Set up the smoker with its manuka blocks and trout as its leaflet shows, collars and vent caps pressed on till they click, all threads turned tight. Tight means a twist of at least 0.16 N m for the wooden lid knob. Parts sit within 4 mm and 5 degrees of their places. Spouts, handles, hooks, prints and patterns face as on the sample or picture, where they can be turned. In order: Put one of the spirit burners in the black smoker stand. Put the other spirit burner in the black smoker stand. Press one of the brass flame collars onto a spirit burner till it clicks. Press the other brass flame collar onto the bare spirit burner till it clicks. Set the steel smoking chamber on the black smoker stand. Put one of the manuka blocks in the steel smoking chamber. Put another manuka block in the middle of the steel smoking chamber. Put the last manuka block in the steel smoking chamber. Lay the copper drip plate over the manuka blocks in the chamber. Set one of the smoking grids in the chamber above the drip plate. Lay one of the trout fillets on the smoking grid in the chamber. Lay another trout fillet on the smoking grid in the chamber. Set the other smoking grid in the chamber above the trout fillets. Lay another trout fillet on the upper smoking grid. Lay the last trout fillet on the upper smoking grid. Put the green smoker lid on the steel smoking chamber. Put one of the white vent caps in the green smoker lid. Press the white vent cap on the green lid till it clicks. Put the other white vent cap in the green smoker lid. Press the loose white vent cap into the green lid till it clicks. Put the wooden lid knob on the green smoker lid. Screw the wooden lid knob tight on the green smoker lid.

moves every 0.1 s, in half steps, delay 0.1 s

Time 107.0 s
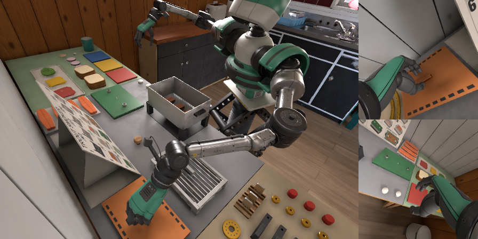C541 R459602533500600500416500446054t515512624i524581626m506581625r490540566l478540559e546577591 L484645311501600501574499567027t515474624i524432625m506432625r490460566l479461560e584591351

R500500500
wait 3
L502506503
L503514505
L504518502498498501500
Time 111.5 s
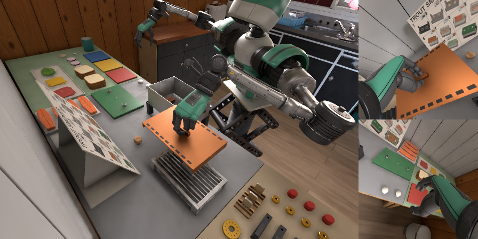C541 R459602533500600500416500446054t515512624i524581626m506581625r490540566l478540559e546578591 L511606368500600500574500567007t515465624i524443625m506443625r490457556l478458550e603580345

L494478614502502499500e424496512
L496478613e417490520
L496476613e414486524
L496476613e416468530
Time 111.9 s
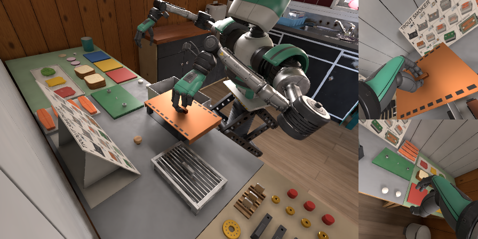C541 R459602533500600500416500446054t515512624i524581626m506581625r490540566l478540559e546578591 L510601394500600500574500567007t515465624i524443625m506443625r490457556l478458550e586578349

L494478614e420446537
L494474614e426428545
L496476613e431418556
L496492606e443422561
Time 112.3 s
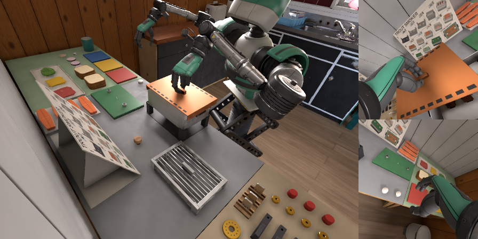C541 R458602533500600500416500446054t515512624i524581626m506581625r490540566l478540559e546578591 L509597415501600500574500567007t515465624i524443625m506443625r490457556l478458550e570564359

L497518596e457428557
L498542568e472450544
L499548531e487480521
L500540507e495502503
